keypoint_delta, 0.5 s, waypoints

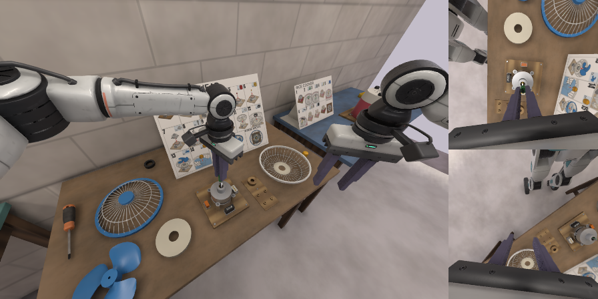R 288 344 238, 0 100 0, -97 0 24, 53. L -12 405 310, 0 100 0, -70 0 71, 14. Base. Camera 572, 0 68 73, 100 0 0

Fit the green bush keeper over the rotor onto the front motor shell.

R500500500 L500511499510500491491500510 B500500500
